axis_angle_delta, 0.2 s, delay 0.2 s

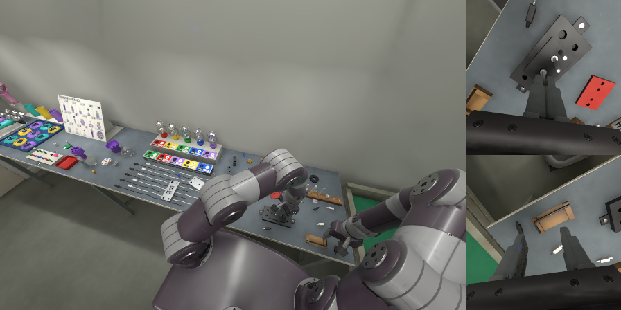R 326 -301 130, 0 1 -100, 18 98 1, 50. L 385 -89 89, -1 0 -100, 79 61 0, 5. Base. Camera 14 28 869, 60 26 -76, 39 -92 0

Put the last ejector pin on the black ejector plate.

right position: 0.0 0.0 0.0; rotation: -0.67 -0.74 -0.03 0.1
left position: 0.0 -0.1 -0.2; rotation: -0.69 -0.72 -0.13 0.2; gripper: 0.0
base: 0.0 0.0 0.0
